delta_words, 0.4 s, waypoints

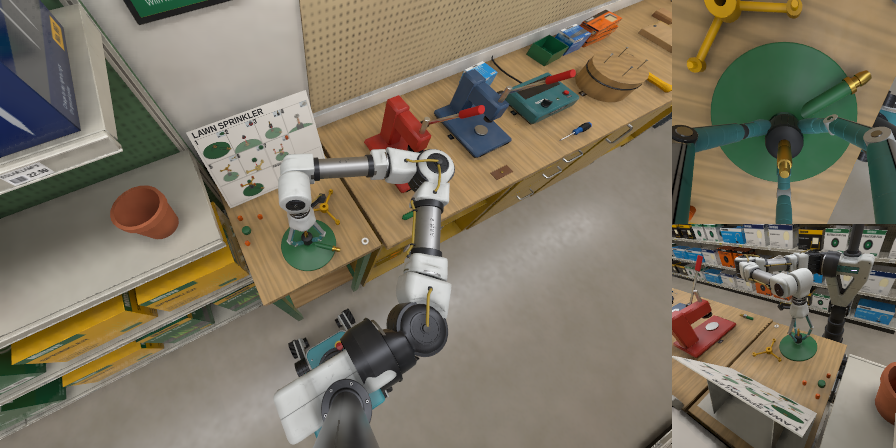R -100 844 340, 0 100 0, 24 0 -97, 31, tips 0 -22 198, 19 11 199, -19 11 199. Camera 908, 0 91 42, 100 0 0

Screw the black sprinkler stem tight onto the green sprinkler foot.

R up 1 near 1 cw 58 close 15t500513496i481490493m520488493
